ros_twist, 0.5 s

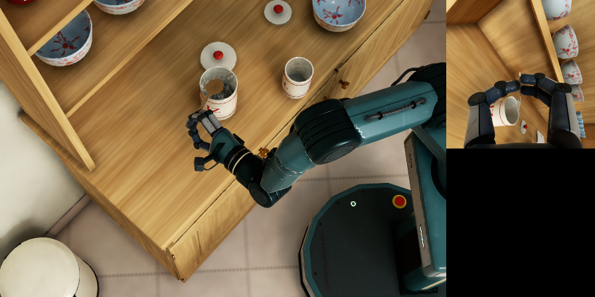R 592 -169 1127, 68 -72 -16, -21 -40 89, 0, tips 0 -8 108, 10 6 109, -10 5 109. Camera 548 343 2408, -2 -33 -94, -100 5 0

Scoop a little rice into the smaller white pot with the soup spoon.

twist: {linear: {x: -0.023, y: -0.096, z: 0.041}, angular: {x: 0.77, y: -0.37, z: -0.13}}
gripper: {position: 0.000}
thumb: {thumb_x: 0.000, thumb_y: 0.000, thumb_z: 0.000}
index: {index_x: 0.000, index_y: 0.000, index_z: 0.000}
middle: {middle_x: 0.000, middle_y: 0.000, middle_z: 0.000}
